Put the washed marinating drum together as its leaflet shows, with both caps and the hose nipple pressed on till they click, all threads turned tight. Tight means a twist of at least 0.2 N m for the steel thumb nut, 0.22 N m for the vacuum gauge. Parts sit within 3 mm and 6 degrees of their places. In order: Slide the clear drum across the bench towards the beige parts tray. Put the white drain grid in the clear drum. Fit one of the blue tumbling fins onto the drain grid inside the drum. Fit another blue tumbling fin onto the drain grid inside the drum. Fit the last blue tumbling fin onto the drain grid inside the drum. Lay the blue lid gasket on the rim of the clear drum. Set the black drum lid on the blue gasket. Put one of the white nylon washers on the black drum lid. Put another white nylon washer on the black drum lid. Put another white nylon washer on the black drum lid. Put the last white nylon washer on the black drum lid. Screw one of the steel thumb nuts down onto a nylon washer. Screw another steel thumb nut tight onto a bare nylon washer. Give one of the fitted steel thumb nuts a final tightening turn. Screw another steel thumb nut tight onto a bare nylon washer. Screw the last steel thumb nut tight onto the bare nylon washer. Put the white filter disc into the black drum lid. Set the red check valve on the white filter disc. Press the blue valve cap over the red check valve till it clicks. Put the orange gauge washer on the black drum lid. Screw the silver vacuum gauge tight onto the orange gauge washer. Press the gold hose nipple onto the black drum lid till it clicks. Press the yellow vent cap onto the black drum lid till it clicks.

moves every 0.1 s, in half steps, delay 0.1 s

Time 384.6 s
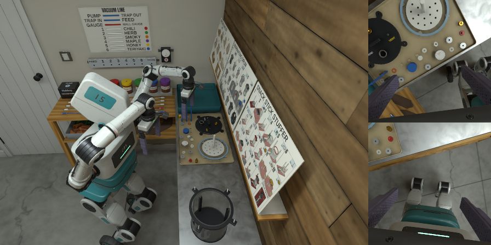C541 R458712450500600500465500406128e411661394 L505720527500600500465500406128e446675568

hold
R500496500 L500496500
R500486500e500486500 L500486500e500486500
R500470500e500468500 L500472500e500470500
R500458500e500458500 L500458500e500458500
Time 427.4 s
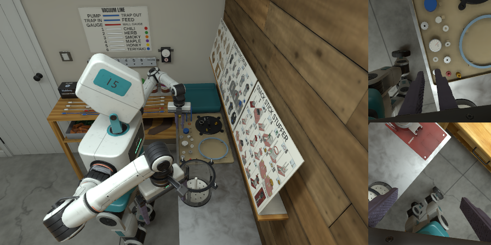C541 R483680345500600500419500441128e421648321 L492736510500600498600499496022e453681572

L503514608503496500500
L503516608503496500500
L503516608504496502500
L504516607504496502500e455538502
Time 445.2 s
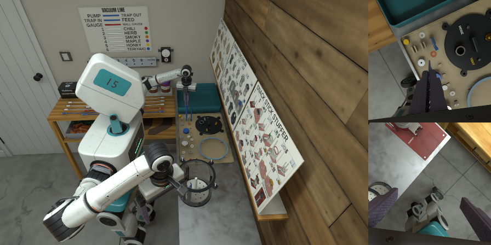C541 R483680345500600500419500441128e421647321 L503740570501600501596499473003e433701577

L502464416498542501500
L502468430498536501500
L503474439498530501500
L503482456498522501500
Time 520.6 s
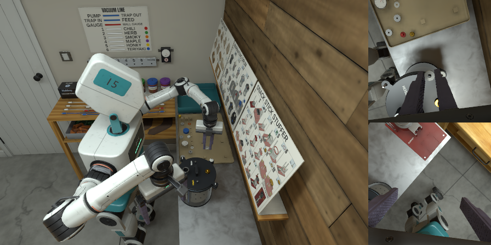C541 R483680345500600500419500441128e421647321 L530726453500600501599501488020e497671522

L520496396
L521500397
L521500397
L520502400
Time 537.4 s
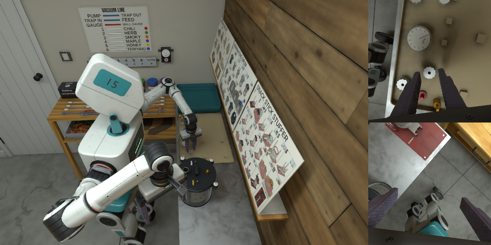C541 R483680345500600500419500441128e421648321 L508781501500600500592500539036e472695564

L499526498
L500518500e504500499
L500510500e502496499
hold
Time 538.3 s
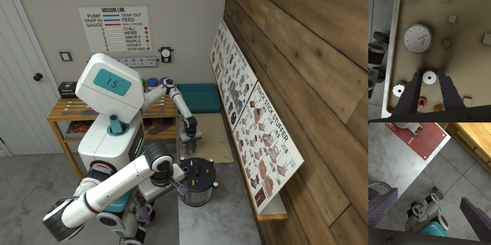C541 R483680345500600500419500441128e421647321 L508786501500600500592500539026e473696563

hold
hold
L500470497500498500500
L500440493500496500500
L497424478500490500500
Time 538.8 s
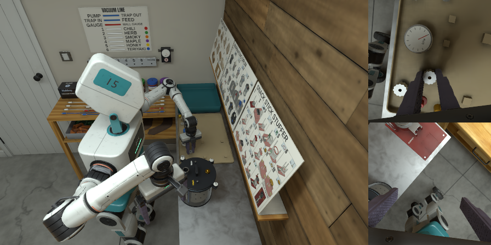C541 R484680345500600500419500441128e421647321 L508784500500600500592500539025e472696563

L494422457500482500500
L493422441500474500500
L492424433501468502500e544462462
L489424429501468502500e545452453
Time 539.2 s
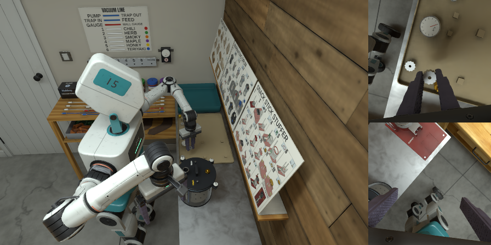C541 R483680345500600500419500441128e421647321 L507767492501600500586500551025e476691560

L491424428500468500500
L491426428498466501500
L492426430498466501500
L491426428500468500500
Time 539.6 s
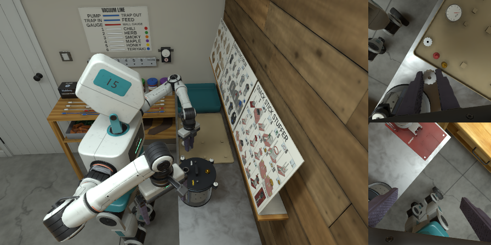C541 R483680345500600500419500441128e421648321 L505750476500600500570500571025e486681549

L491426425500466500500
L490430424500464500500
L490436419498464501500e516446425
L489444415497462500500
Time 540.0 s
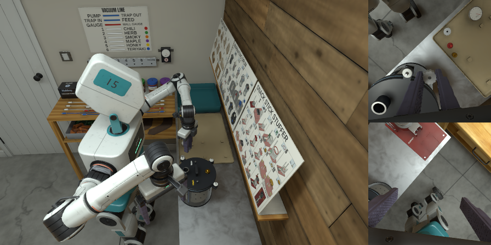C541 R483680345500600500419500441128e421647321 L503733460500600501549499587025e492670534

L490452409499458498500
L488464403500456500500
L489476400500454500500
L487490399499452498500
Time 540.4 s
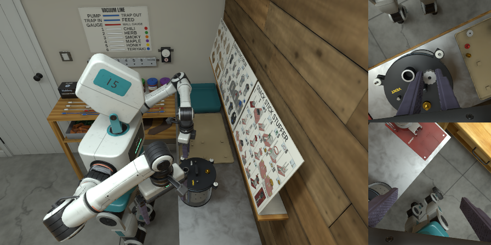C541 R483680345500600500419500441128e421647321 L501723440500600501519499598025e495660514

L486502397497452500500
L486508397497454500500
L489512400499454498500
L492524415499460498500
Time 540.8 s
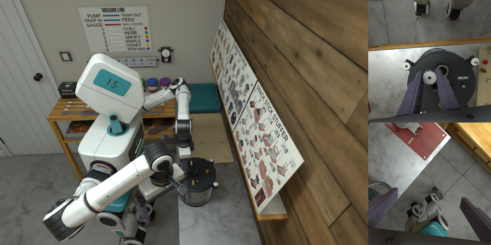C541 R483680345500600500419500441128e421647321 L498722417499600501483499599025e493656491

L492534437497472500500
L497538468497484500500
L500534490
L500520500
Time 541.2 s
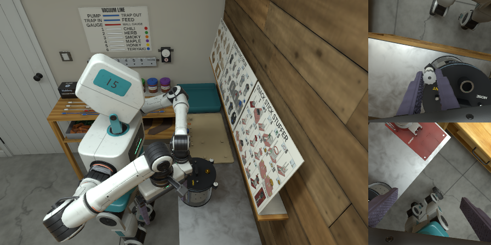C541 R483680345500600500419500441128e421647321 L496729403500600501461499592025e491658478

hold
hold
hold
L510512503
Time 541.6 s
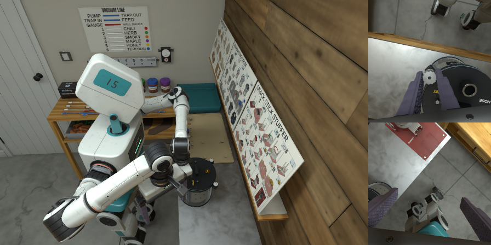C541 R483680345500600500419500441128e421647321 L496731403500600500461500592025e492659478

L513524505
L511524505
L504518502
L501510502
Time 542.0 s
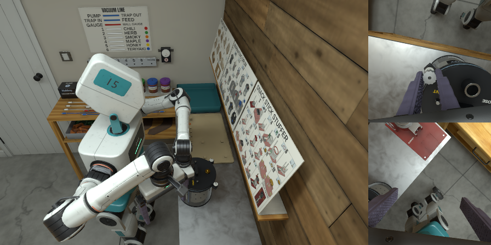C541 R484680345500600500419500441128e421648321 L498736404500600500461500592025e493661478

hold
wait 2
L502500499
L502502499
L500506500
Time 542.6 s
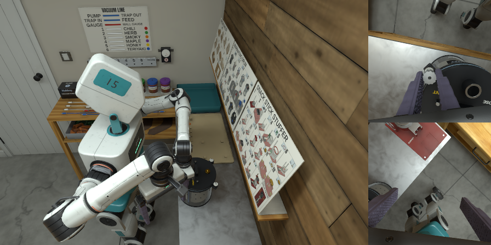C541 R483680345500600500419500441128e421648321 L498737404500600500461500592025e494661478

L500508500
L500508500
L500510500
L500510500
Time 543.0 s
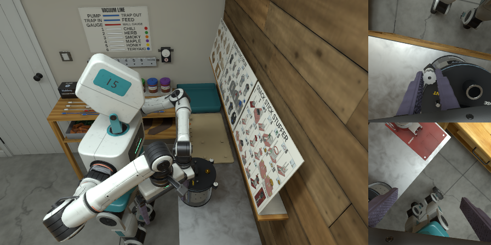C541 R483680345500600500419500441128e421647321 L498738404500600500461500592025e494662478

L500508500
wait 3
L500500500
hold
hold
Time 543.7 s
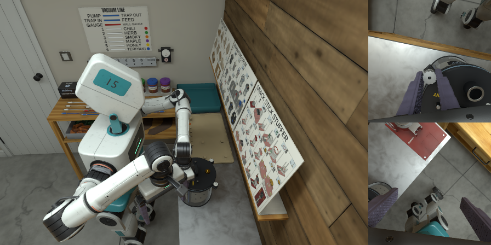C541 R483680345500600500419500441128e421648321 L498739404500600500461500592025e494662478

hold
L502502499500548500504
L502506499500598500500
L503506500500614500500
L502506499500614500500
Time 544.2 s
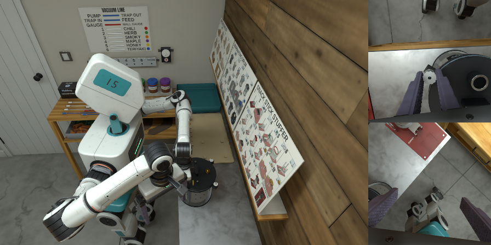C541 R483680345500600500419500441128e421647321 L498739404500600500496500600025e495665478

L502506499500614500500
L502506499500614500500
L502506499500614500500
L502506499500616500500
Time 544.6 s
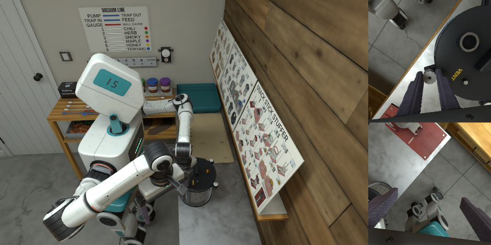C541 R483680345500600500419500441128e421648321 L498739404500600500574500568025e498670479

L502506499500616500500
L502506499500614500500
L500506500500614500500
L500506500500616500500
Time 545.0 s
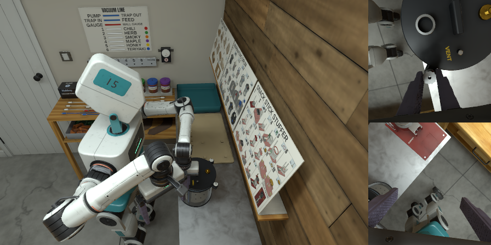C541 R483680345500600500419500441128e421648321 L498739404500600500599500487025e499675479

L500506500500616500500
L500506500500614500500
L500506500500614500500
L500506500500616500500
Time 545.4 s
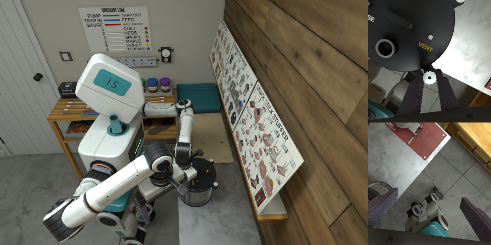C541 R483680345500600500419500441128e421648321 L498739404500600500554500416025e500678479

L500506500500616500500
L500506500500614500500
L500506500500614500500
L500506500502616499500
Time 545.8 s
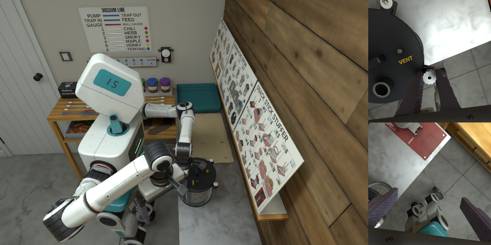C541 R483680345500600500419500441128e421648321 L498739404500600500470500405025e501681478

L500506500502616499500
L500506500500606500510
L500506500500566500508
L500506500500524500500
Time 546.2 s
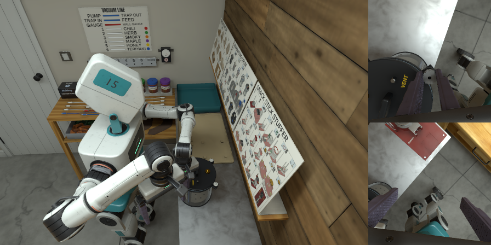C541 R483680345500600500419500441128e421648321 L498739403500600500409500459025e501684478

hold
hold
hold
L500500500500492500500
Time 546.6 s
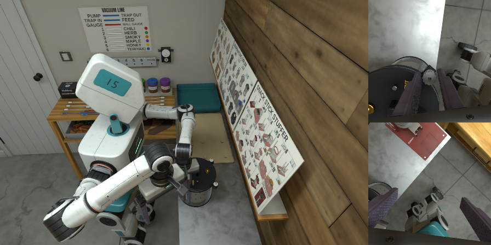C541 R483680345500600500419500441128e421648321 L498740403500600500405500469033e501684478

L500500500500452500500
L500500500500408500500e497482500
L500500500500388500500
L501500502500384500500
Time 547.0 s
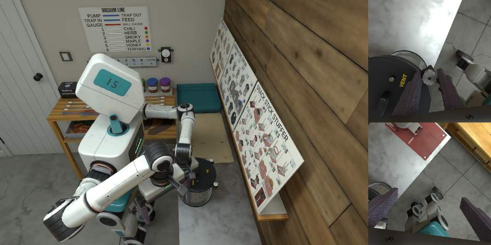C541 R483680345500600500419500441128e421647321 L498740403500600500422500437033e501683478

L500500500500386500500
L500500500500386500500
L500500500498384501500
L500500500498384501500
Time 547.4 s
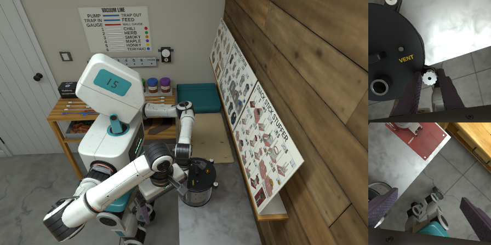C541 R483680345500600500419500441128e421647321 L498740404500600500499500400033e500680478

L500500500500386500500
L500500500500386500500
L500500500500386500500
L500500500498386501500
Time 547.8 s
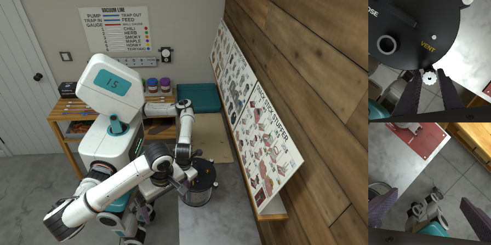C541 R483680345500600500419500441128e421647321 L498740404500600500576500435033e500677478

L500500500498384501500
L500500500500384500500
L500500500500386500500
L500500500500386500500e492474499
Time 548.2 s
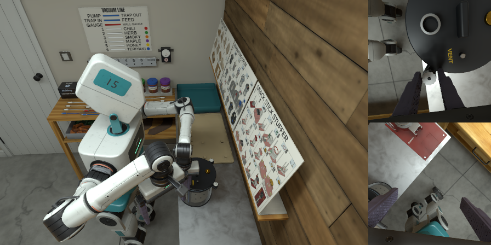C541 R483680345500600500419500441128e421648321 L498740404500600500598500518033e499674479

L500500500500386500500
L500498500500386500500
L500500500500384500500
L500500500500384500500
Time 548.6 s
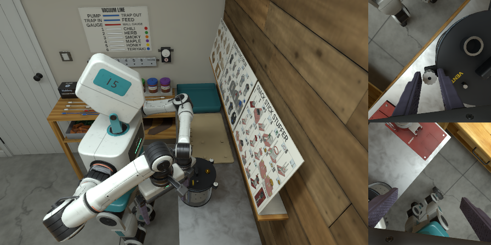C541 R483680345500600500419500441128e421647321 L498740404500600500549500587033e497669479

L500500500500386500500
L500498500500394500488
L500500500500434500500
L500500500500478500500
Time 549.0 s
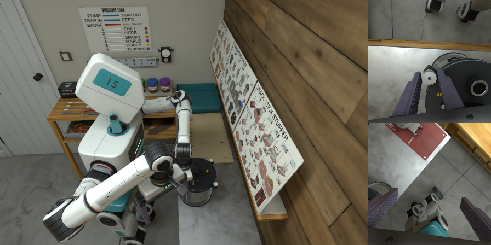C541 R483680345500600500419500441128e421647321 L498740404500600500466500594033e495664478

hold
L500500500500500500500
hold
hold
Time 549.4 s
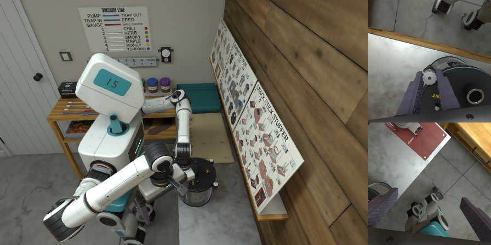C541 R483680345500600500419500441128e421647321 L498740404500600500457500590025e495663478

L500500500500500500494
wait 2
L500500500500550500500
L500500500500598500500
L500500500500612500500
L500500500500614500500
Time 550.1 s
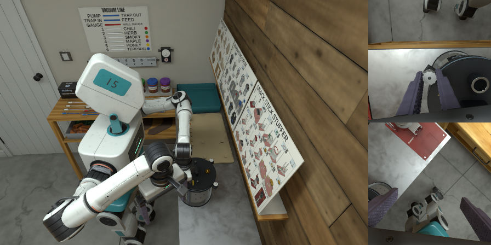C541 R483680345500600500419500441128e421647321 L498740404500600500492500600025e496666478

L500500500500616500500
L500500500500616500500
L500500500500614500500
L500500500500614500500
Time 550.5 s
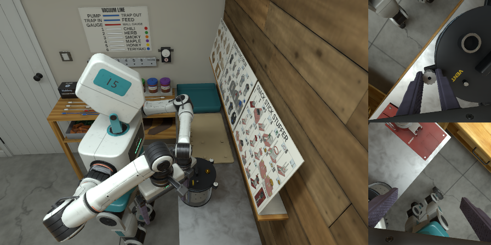C541 R483680345500600500419500441128e421647321 L498740404500600500572500569025e498671479

L500500500500614500500
L500500500500614500500
L500500500500616500500
L500500500500616500500
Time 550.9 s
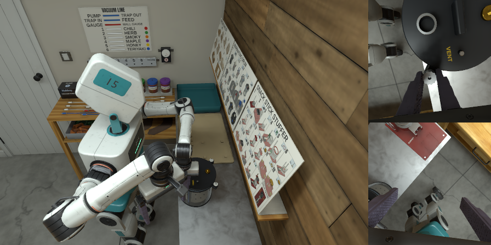C541 R483680345500600500419500441128e421647321 L498740403500600500599500489025e500676479

L500500500500614500500e502508499
L500500500500614500500
L500500500500616500500
L500500500500616500500
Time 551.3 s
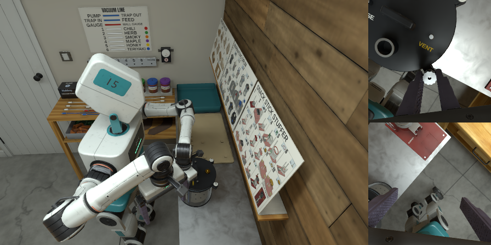C541 R483680345500600500419500441128e421647321 L498740404500600500555500417025e500678479

L500500500500614500500
L500500500500614500500
L500500500500616500500
L502500499500616500500
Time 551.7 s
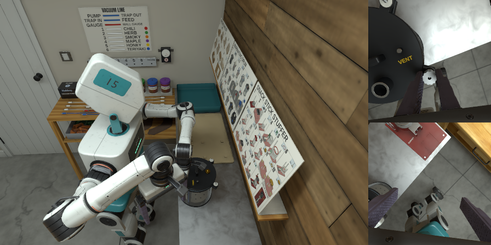C541 R483680345500600500419500441128e421647321 L498740404500600500471500404025e501681478

L502500499500614500500
L502500499500606500510
L500500500500566500508
L500500500500524500500
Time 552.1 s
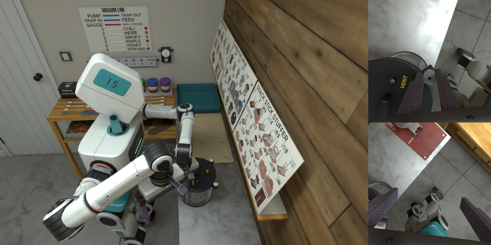C541 R483680345500600500419500441128e421647321 L498740404500600500409500460025e501684478

hold
L500500500500492500500
L500500500500450500500
L500500500500406500500
